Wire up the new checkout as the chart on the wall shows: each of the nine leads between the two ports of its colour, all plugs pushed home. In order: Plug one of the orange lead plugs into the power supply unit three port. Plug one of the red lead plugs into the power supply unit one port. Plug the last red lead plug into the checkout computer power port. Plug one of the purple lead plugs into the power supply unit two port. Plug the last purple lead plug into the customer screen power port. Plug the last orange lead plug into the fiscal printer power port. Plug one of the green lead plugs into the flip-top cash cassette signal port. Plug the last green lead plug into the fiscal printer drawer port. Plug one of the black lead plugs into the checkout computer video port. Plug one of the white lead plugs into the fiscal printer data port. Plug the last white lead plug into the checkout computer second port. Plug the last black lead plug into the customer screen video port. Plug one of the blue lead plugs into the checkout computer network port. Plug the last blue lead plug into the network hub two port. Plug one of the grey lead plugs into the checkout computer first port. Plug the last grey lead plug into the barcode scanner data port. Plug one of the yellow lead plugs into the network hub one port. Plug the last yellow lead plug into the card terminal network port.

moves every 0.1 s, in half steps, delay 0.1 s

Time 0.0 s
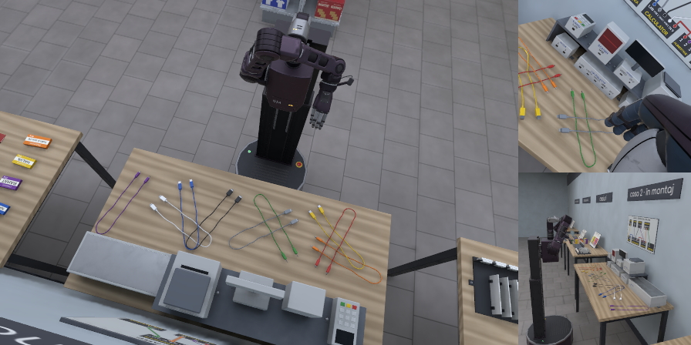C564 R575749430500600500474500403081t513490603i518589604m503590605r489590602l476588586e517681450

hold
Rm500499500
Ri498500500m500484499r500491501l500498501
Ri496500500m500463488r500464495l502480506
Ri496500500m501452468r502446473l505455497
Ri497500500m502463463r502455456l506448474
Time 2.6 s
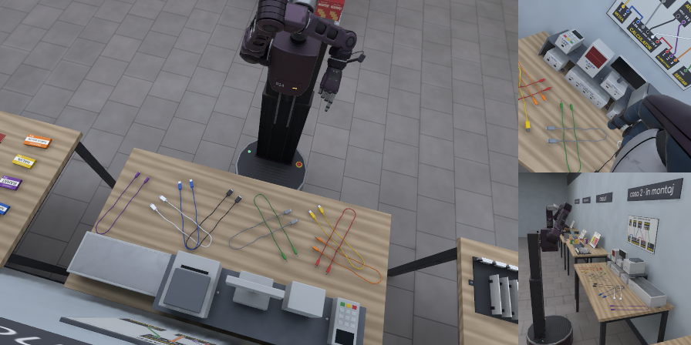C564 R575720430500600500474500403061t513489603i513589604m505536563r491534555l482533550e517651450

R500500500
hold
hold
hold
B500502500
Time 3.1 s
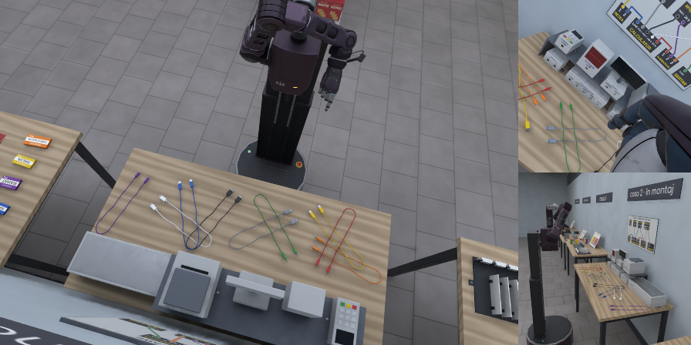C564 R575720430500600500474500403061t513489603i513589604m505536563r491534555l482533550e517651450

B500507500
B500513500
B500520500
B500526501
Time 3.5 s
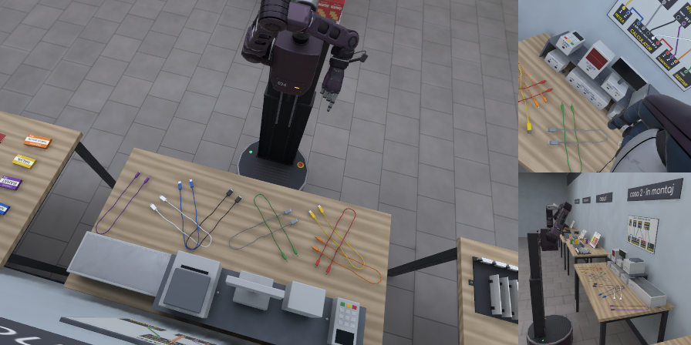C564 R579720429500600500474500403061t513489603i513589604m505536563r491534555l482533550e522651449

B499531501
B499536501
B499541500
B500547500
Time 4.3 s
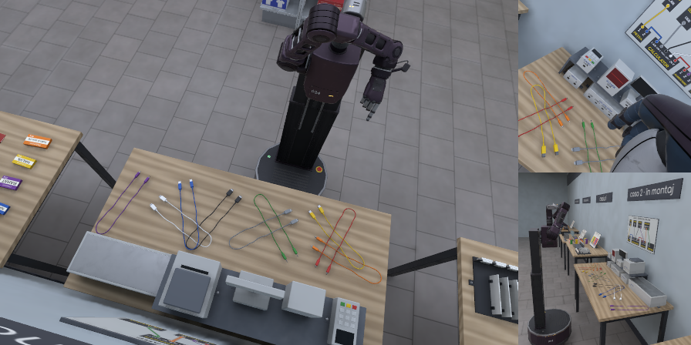C564 R617720419500600500474500403061t513489603i513589604m505536563r491534555l482533550e560651439

R503500501 B499565501
B499568501
B499570501
B499571501
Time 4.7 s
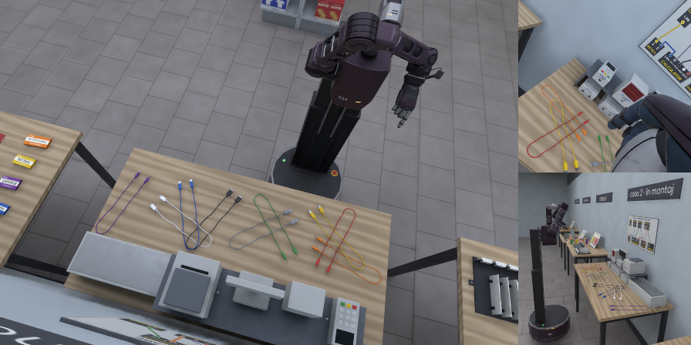C564 R646720413500600500475500403061t513489603i513589604m505536563r491534555l482533550e588651432

B499572501
B499574501
B499573501
B499572501
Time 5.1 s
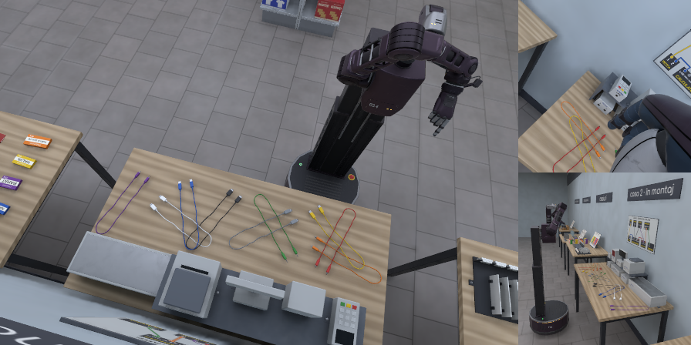C564 R676720405500600500475500403061t513489603i513589604m505536563r491534555l482533550e619651424

B499572501
B499569502
B499568501
B499566501
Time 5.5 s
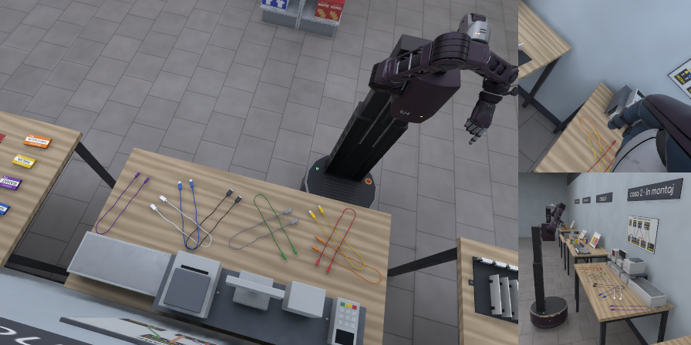C564 R709720397500600500475500403061t513489603i513589604m505536563r491534555l482533550e648651417

B499563501
B499559501
B500555501
B500551501
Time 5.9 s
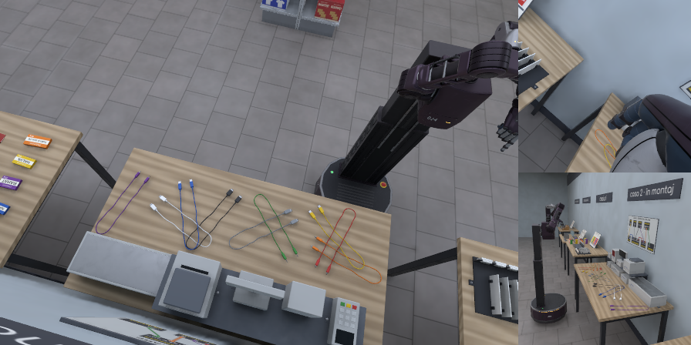C564 R731720392500600500476500403061t513489603i513589604m505536563r491534555l482533550e673651411

B500547501
B499541500
B499536500
B499530501
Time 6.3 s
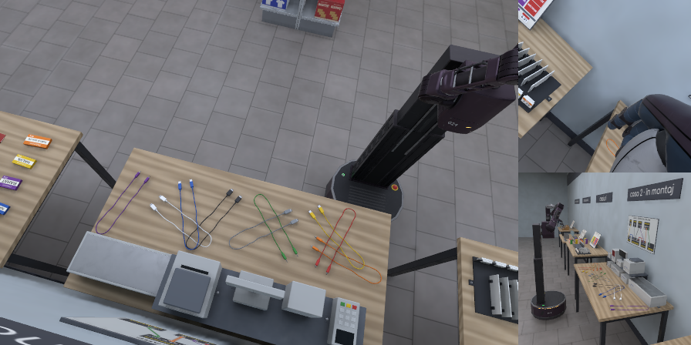C564 R749720388500600500476500403061t513489603i513589604m505536563r491534555l482533550e691651407

B500525501
B500519500
B500513500
B500507500
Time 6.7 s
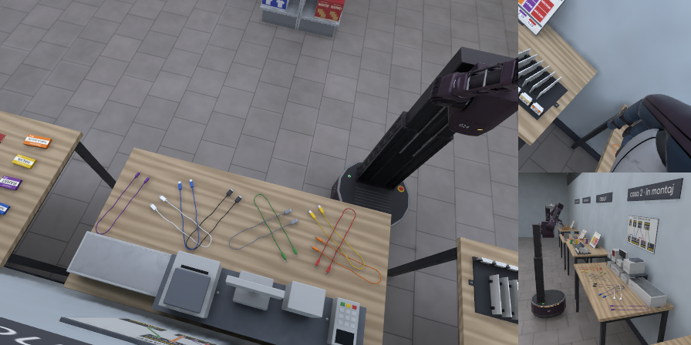C564 R758720386500600500476500403061t513489603i513589604m505536563r491534555l482533550e700651405

B504502500
B515500500
B530500500
B543501500
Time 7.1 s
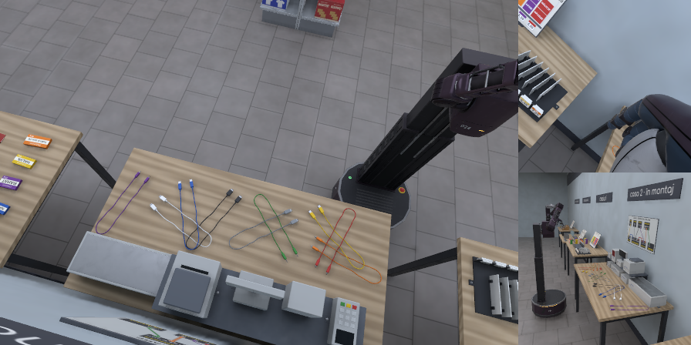C564 R757720382500600499476499403061t513489603i513589604m505536563r491534555l482533550e699651398

B551501500
B552501500
B548500500
B538500500
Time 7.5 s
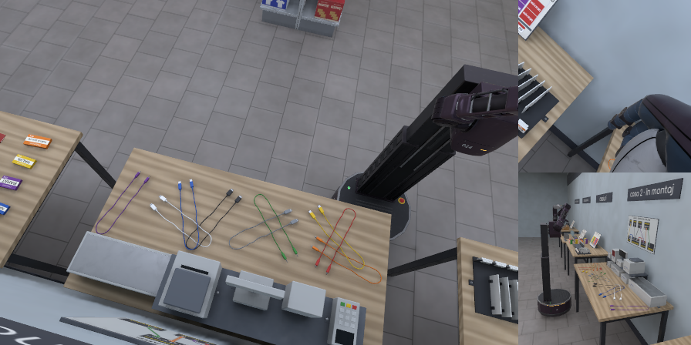C564 R751720355500600500476501403061t513489603i513589604m505536563r491534555l482533550e694651377

B523500500
hold
hold
hold
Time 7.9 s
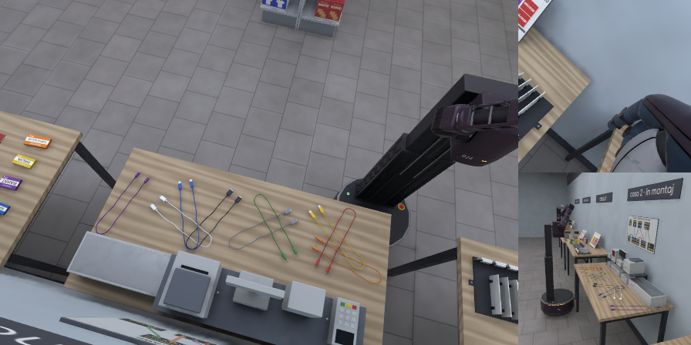C564 R750720353500600500476500403061t513489603i513589604m505536563r491534555l482533550e693651372

hold
hold
hold
hold
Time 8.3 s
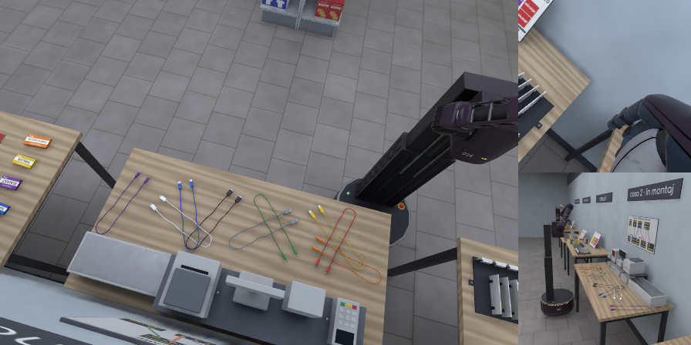C564 R750720353500600500476500403061t513489603i513589604m505536563r491534555l482533550e692651372

hold
hold
hold
hold
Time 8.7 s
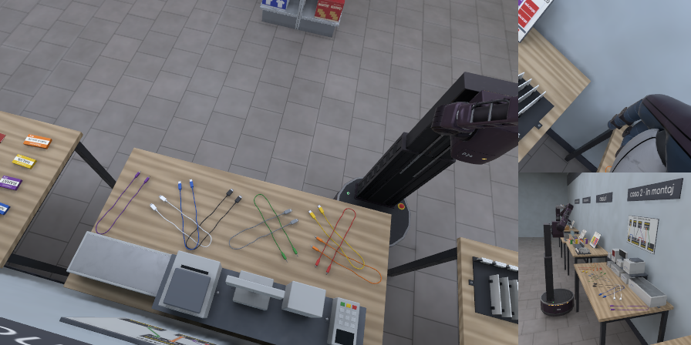C564 R750720353500600500476500403061t513489603i513589604m505536563r491534555l482533550e692651372

hold
R502500499502502499500
R502498499505504496500
R501498497507506491500
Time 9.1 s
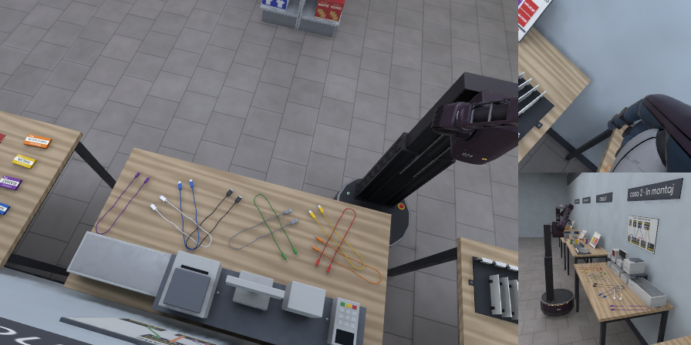C564 R750720353501600501475502403061t513489603i513589604m505536563r491534555l482533550e692652371

R500498496510508487500
R501496493514512483500
R503496492518516481500e473516468
R502494488523518477500
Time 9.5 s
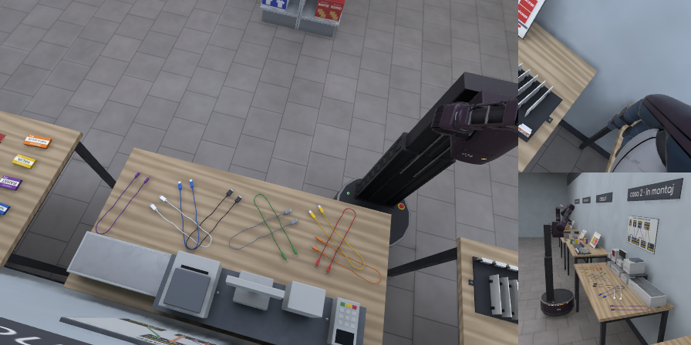C564 R751719352512599510468513406061t513489603i513589604m505536563r491534555l482533550e688653367

R501494487526522474500
R499492483530526469500e456530458
R499492478534530468500e451538452
R497492473538534466500e445546449
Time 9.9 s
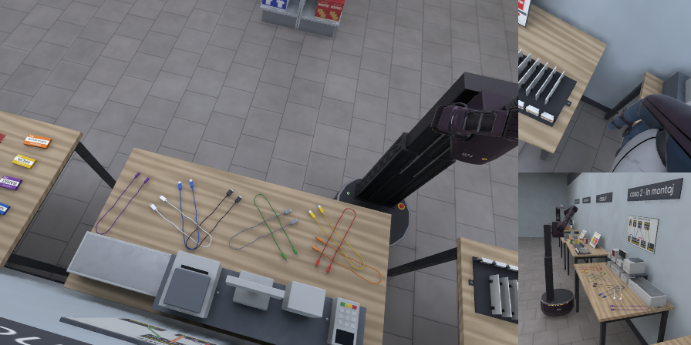C564 R751717350535590525458539418061t513489603i513589604m505536563r491534555l482533550e679659359

R494494466541538465500e444552450
R490496461546542465500e437560451
R485498454551546463500e436570452
R480502450556548463500e433580455
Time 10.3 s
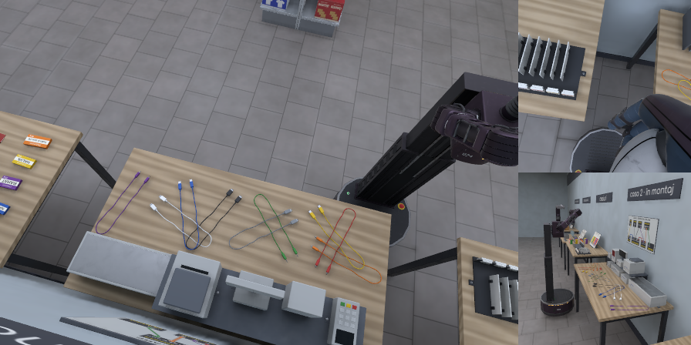C564 R750716342564568536452572449061t513489603i513589604m505536563r491534555l482533550e667671349

R473508442561552465500e431590460
R467518434566556465500e429600467
R458530427571560467500e428610474
R449542422575562467500e427620483
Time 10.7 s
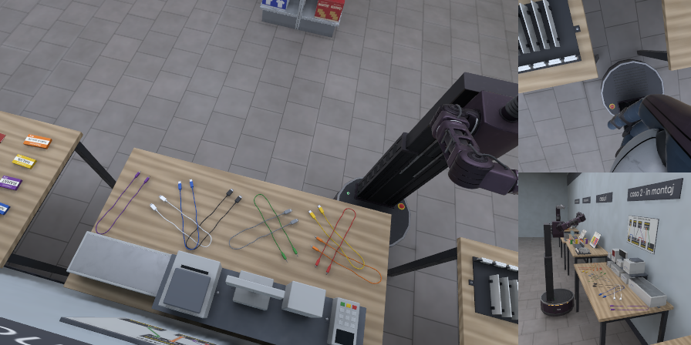C564 R744718329590533529464593505061t513489603i513589604m505536563r491534555l482533550e653691342

R439558420581564470500e430624495
R428578420586566472500e430626510
R419598424589566475500e432628525
R409618430593568477500e435630541
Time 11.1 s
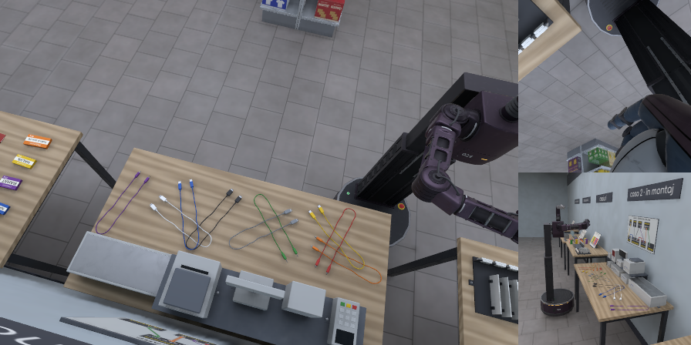C564 R730732311600506495499575566061t513489603i513589604m505536563r491534555l482533550e639716343

R399638443596568480500e441628554
R387656460598570479500e440624574
R377668477593574479500e440616593
R362670494584580477500
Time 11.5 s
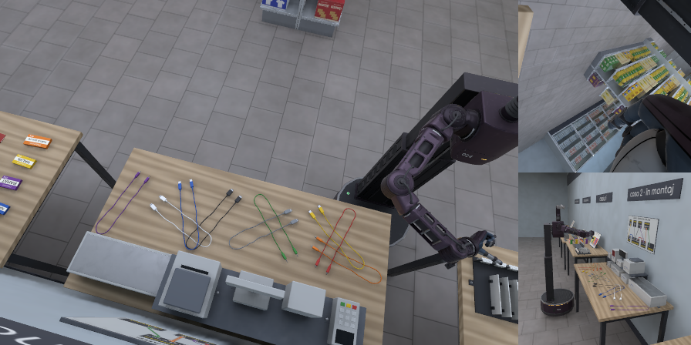C564 R708762300588510453545517587061t513489603i513589604m505536563r491534555l482533550e627741357

R345662510570588481500
R323648524552596489500
R300626541535602506500
R283604563524604526500
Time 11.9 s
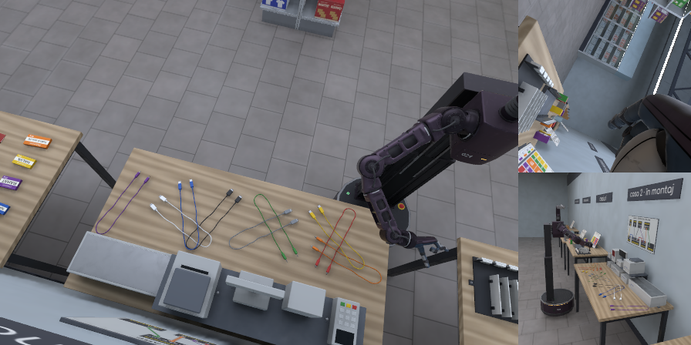C564 R671793303545530416590483541061t513489603i513589604m505536563r491534555l482533550e614752386

R275582589522598547500
R277562614528586560500
R282540636535574570500
R298514642540562578500
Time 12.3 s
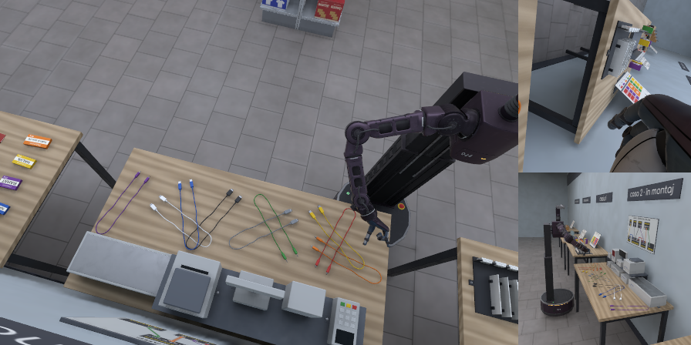C564 R623807325475550417597518482061t513489603i513589604m505536563r491534555l482533550e605738415

R332490616541550580500
R374476552527542573500
R425474467508536560500e503536488
R472474399489530540500e513600464
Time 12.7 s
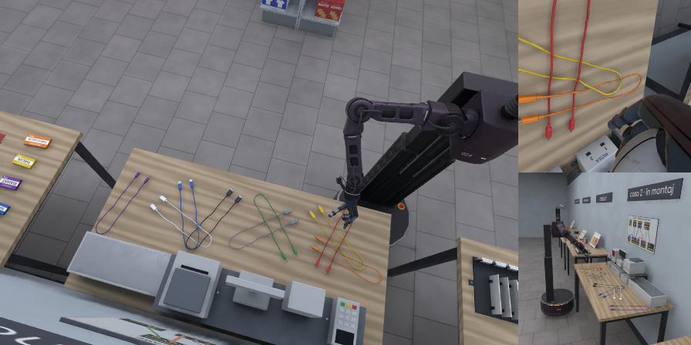C564 R595804337430539441567564463061t513489603i513589604m505536563r491534555l482533550e604728421

R501478376479530522500e524628450
R518474375477530512500e536628437
R525472387478530505500e546618430
R531472400480530500500e555606426
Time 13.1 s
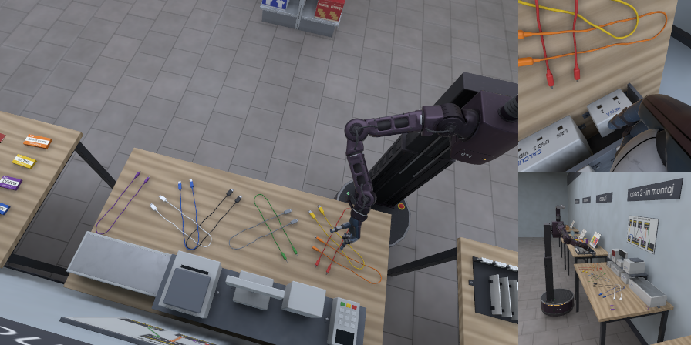C564 R595800316415525454551564443061t513489603i513589604m505536563r491534555l482533550e610752410

R532472412482532495500e561596426
R533472425480534489500e567586428
R529472437477538482500e573578432
R520474455471542478500e578568443
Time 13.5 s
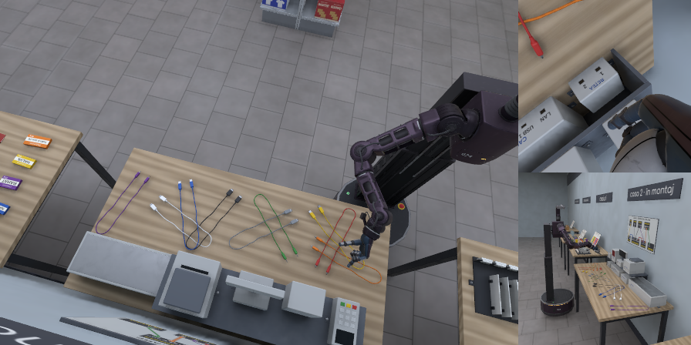C564 R599796302408528472539552424061t513489603i513589604m505536563r491534555l482533550e623769396

R504480474465548474500e580562454
R490490498461552471500e581558470
R479500518459554472500e576552480
R469512535463556475500e571544489
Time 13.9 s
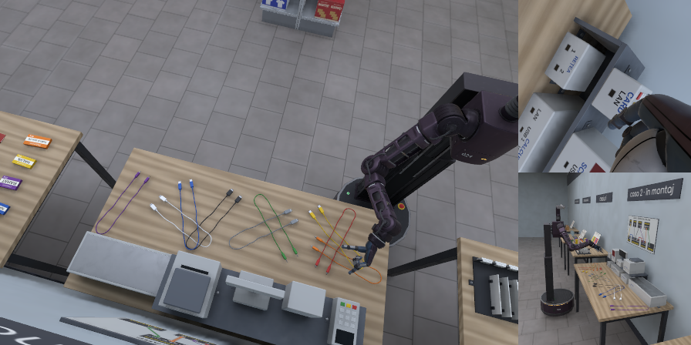C564 R598795301410542495517526405061t513489603i513589604m505536563r491534555l482533550e638780389

R468522547467556479500e567538495
R471530554472552481500e564532496
R475538559475550482500e561530500
R480542561480546485500e557524501
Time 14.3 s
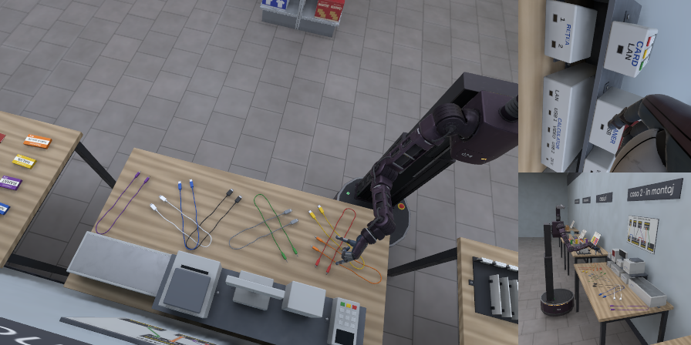C564 R591801312419557517483506402061t513489603i513589604m505536563r491534555l482533550e650787389

R484544564484544487500e553520501
R489542561489538490500e546516502
R495540559492534491500e543514503
R499536553492530492500e536512502
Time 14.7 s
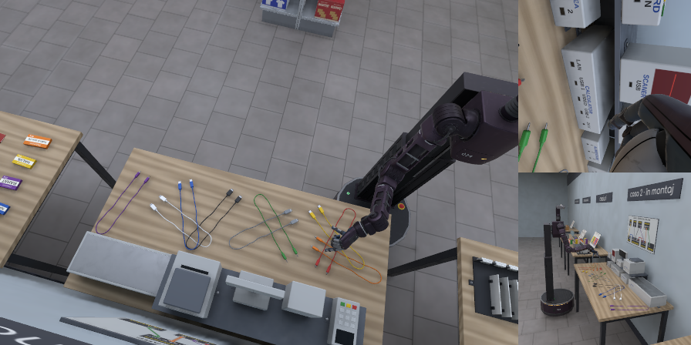C564 R589811326432566532458501409061t513489603i513589604m505536563r491534555l482533550e660791390

R500534546495526493500e531508502
R503528538498520496500e524506500
R504522529498516496500e520504500
R503514523499512498500e513504501
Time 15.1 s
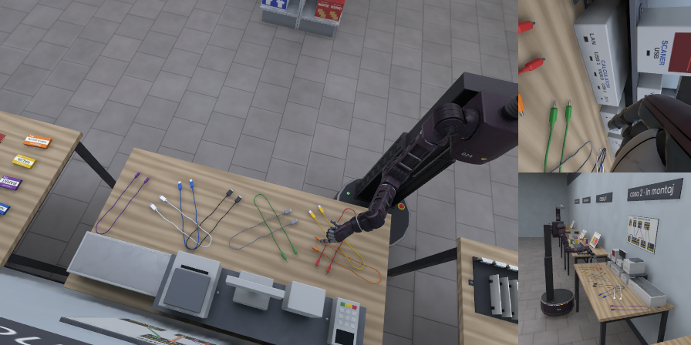C564 R589817334440569540444500417061t513489603i513589604m505536563r491534555l482533550e665792391

R503508512
R502502506500502500500
hold
hold
hold
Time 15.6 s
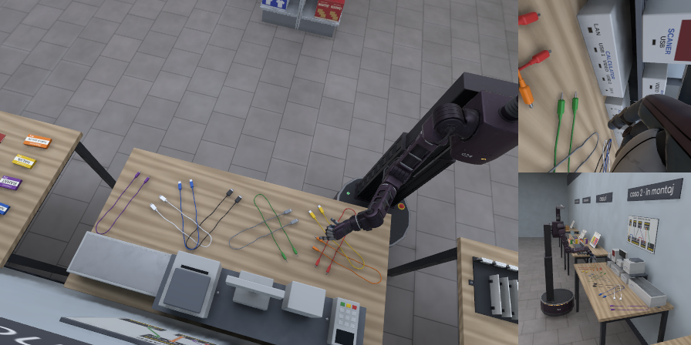C564 R589818336441570542442500418061t513489603i513589604m505536563r491534555l482533550e666793391

hold
hold
R504498498
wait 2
R503498501
hold
Rt500501500i500499500
R501516497t500508501i499491500e492498506
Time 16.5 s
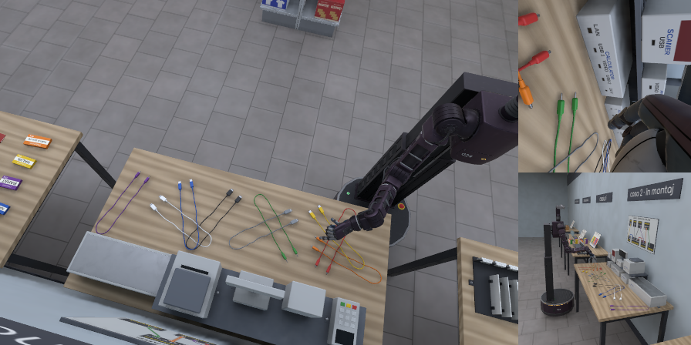C564 R589818336441570542442500418060t513490603i513588604m505536563r491534555l482533550e666793391

R502542495t500511497i500487495e476498515
R501566493t500514491i500484488e464496518
R499580492t500513487i500488488e460494513
R499576492t500511489i500490492e468492501
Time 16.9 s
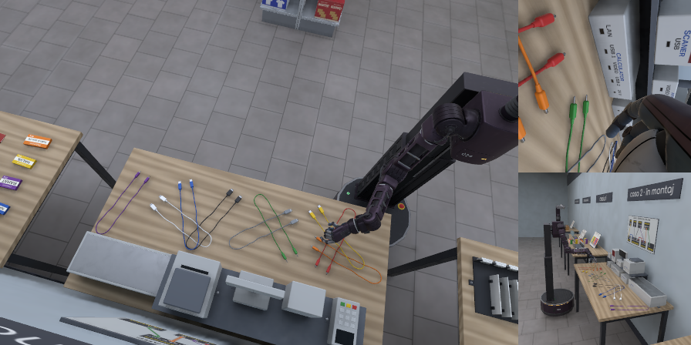C564 R589830334441569542442500418035t513505597i513570594m505536563r491534555l482533550e661792393

R499562494t501511494i501490497
R502540495t501511497i501491499
Rt501506499
R502502499
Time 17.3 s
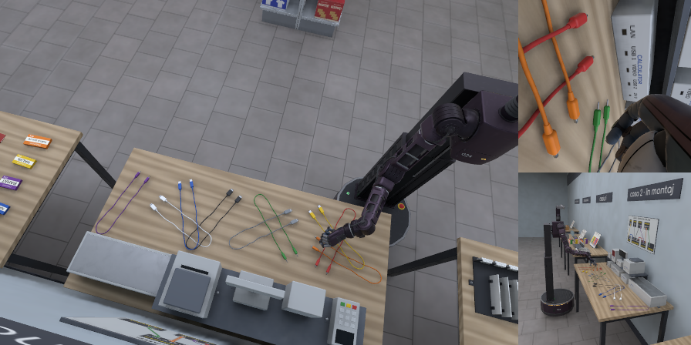C564 R589839333441569542442500418018t514517590i514560592m505536563r491534555l482533550e658791392

hold
hold
Rt500502500
R501514502i501496499m500500499l500500499
R499540503498502501500t500502500i500499500
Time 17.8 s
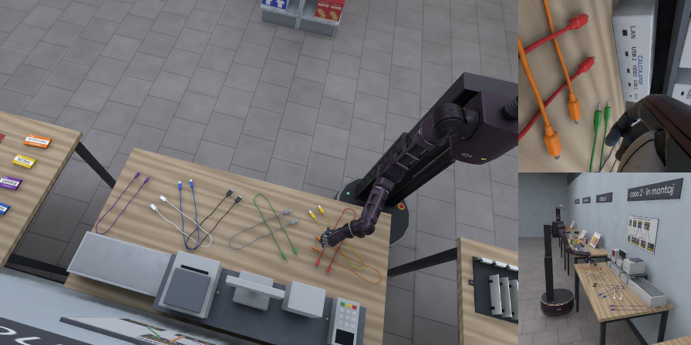C564 R589840333441570542442500418016t514519590i514558591m505536563r491534555l482533550e658791392

R499556503498504501500t500503499i501496499
R501558502t500501500i500502500l501500500
R501542502
R501520502i499503501
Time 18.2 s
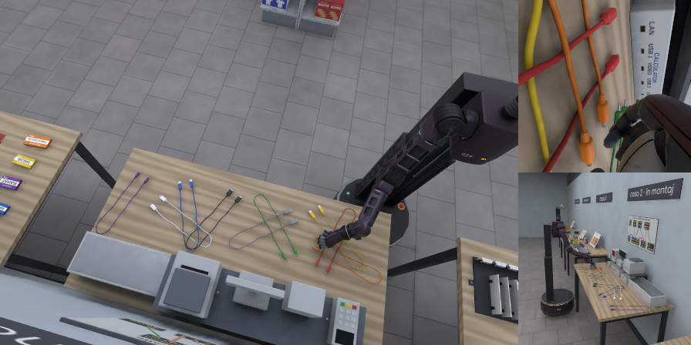C564 R588850334442570542441499419013t514521590i515558591m505536562r491534555l482533550e657789387

Rt500499500
hold
hold
R503500501
R502502499
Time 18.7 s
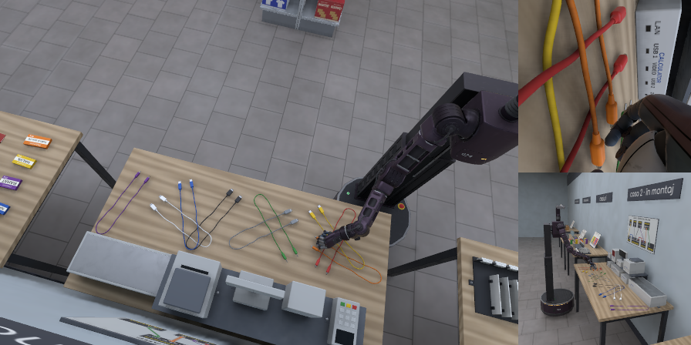C564 R588851334442570542441499419015t514520590i514559592m505536562r491534555l482533550e657789387

R502506499
R502506499
R503506501
R503506501
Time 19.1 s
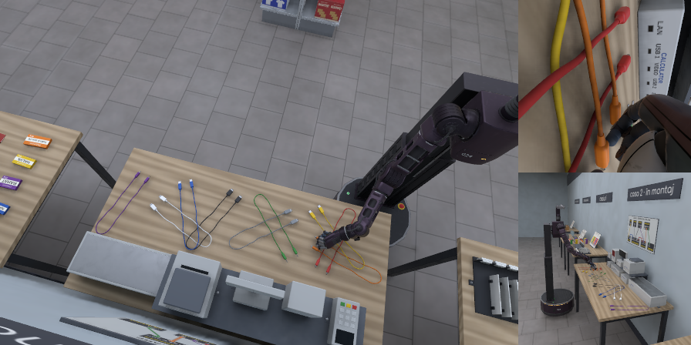C564 R588852334442570542441499419015t514520590i514559592m505536562r491534555l482533550e657789386

R501506502
R500504500
R502506499
R502498499
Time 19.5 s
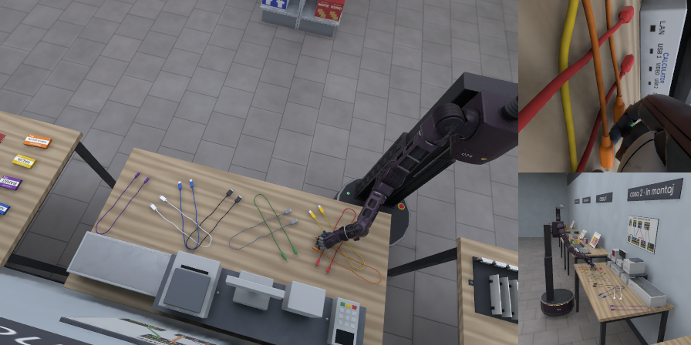C564 R588853334442570542441499419015t514520590i514559591m505536562r491534555l482533550e656788385

R503498501
hold
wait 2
Rt500500501
hold
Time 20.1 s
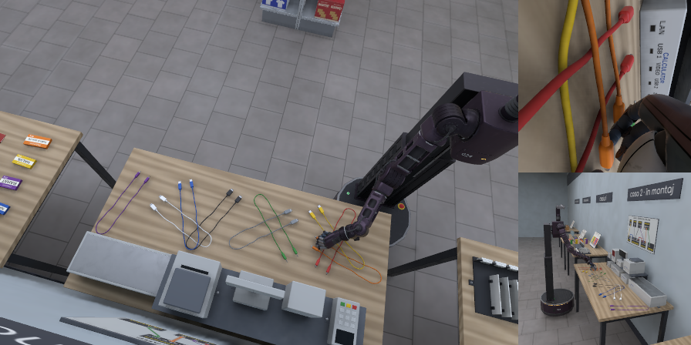C564 R588853334442570542441499419015t514520590i514559592m505536562r491534555l482533550e656788385

R502496499
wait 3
Rt501505500i501495500
hold
Ri501495500
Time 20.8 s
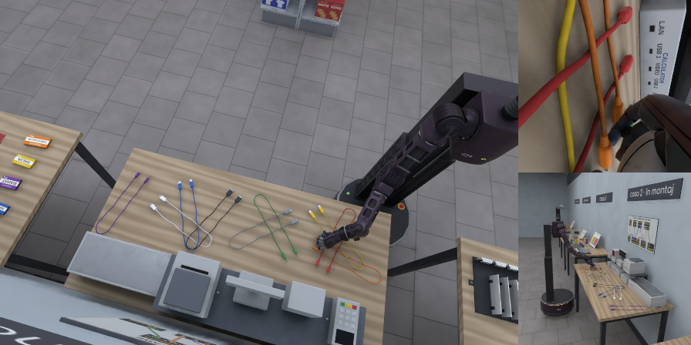C564 R588853334442570542441499419012t514522591i514557592m505536562r491534555l482533550e657789386

Ri500495500
Ri500495500
Rt500501500i501495500
Rt500502500i501495500
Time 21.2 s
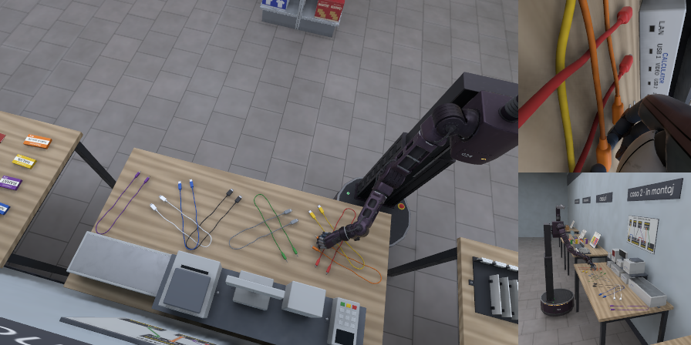C564 R588853334442570542441499419006t515525591i515551592m505536562r491534555l482533550e656789386

Rt500503500i501495500
Rt500504500i500495500
Rt501506496i501493495
Rt502514491i503486490m500500498r500500497l500500498
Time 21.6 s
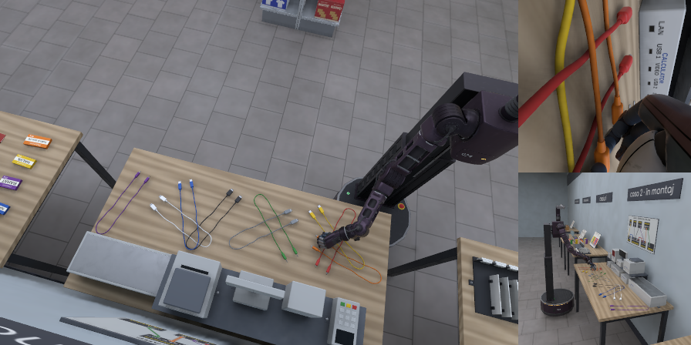C564 R588853334442570542441499419003t514526592i515547593m505536562r491534555l482533550e657789386

Rt502518488i504483486m500500497
Rt501514492i503487491
Rt501511495i502490494m500500497r500500498l501500498
R503484501m500500497r500500498
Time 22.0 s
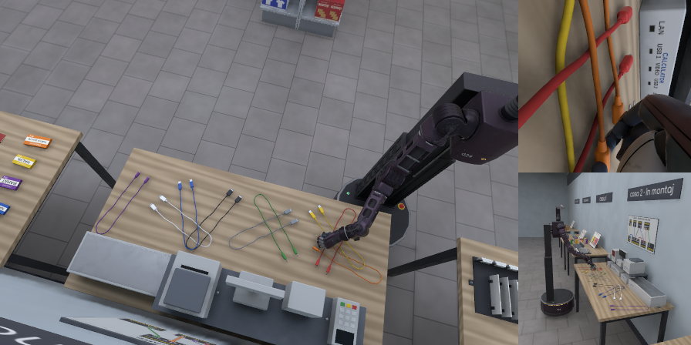C564 R588853334442570542441499419002t515527590i516547592m505536559r492534553l482533548e656789386

R504452500501498502500r500500498l501500498
R512424497502490504500e509516551
R529408492505476507500t501512494i501489492m500500497r500500498l500500498e508518564
R552416484506464508500t501514492i501487490r500500498e510516568
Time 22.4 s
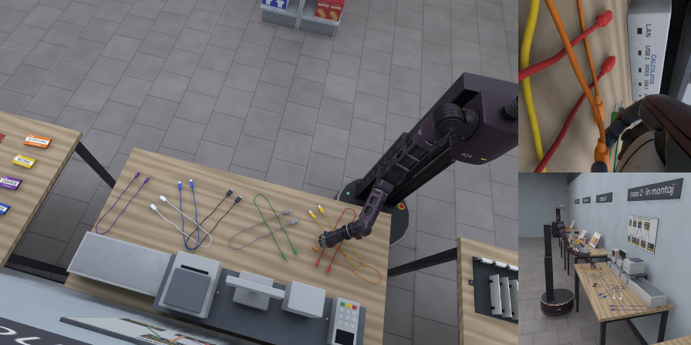C564 R589842333439569540445499417002t515527590i517547592m505536557r492534551l483533546e658791394

R575438476507456510500t502516490i502485488l500500498
R588462471506452513500t503519489i504483487m500501498r500501498l500501499
R591480469504450514500t503521487i504481485l500501499
R591492469504448514500t503523484i505479482
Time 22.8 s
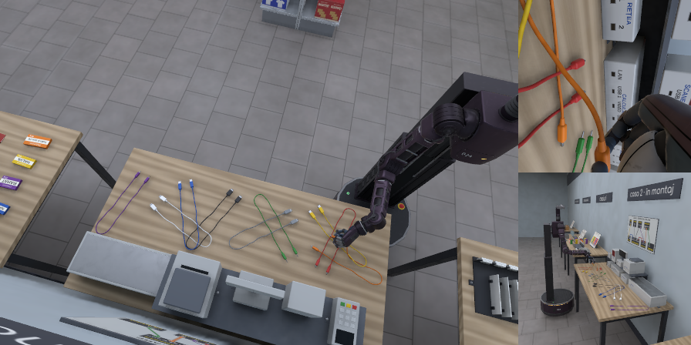C564 R603831328425562522472500404002t515527590i516547592m505537553r492534548l482534544e662794406

R588498471502448514500t503523484r500501499l500501499
R588498471500448515500t504525483i506477481m500501500
R588498471499448513500
R589498468499448513500
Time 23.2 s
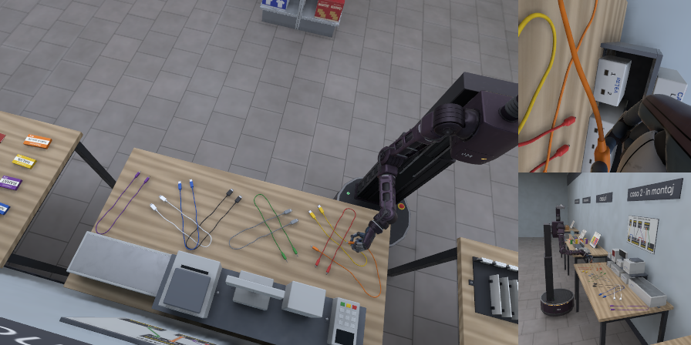C564 R620830321416554494507500400003t515527591i515547592m505538553r492535547l482535543e662794413

R589498468497448514500
R591498467495450513500
R592498467496454511500
R589498468495462509500
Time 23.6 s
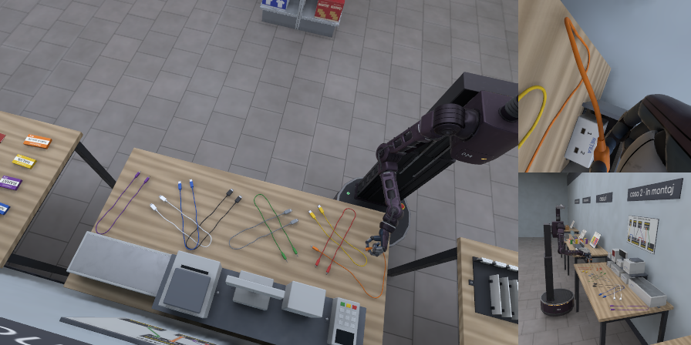C564 R638829314419546464541500409003t516527591i515547592m505538553r492535547l482535543e661793416

R575496472496472506500
R554498479497480503500t502524483i505478481r499501499
R528498488t501520488i504481486m500500499
Rt500515491i503485490l500501499
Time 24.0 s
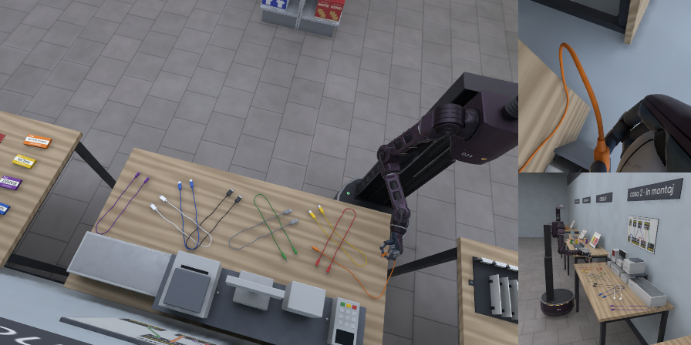C564 R652828309425542449557500418003t515527591i516547592m505538553r491536547l482535543e662794414

R502500499t500513493i502487492r500501499
Rt501513493
hold
hold
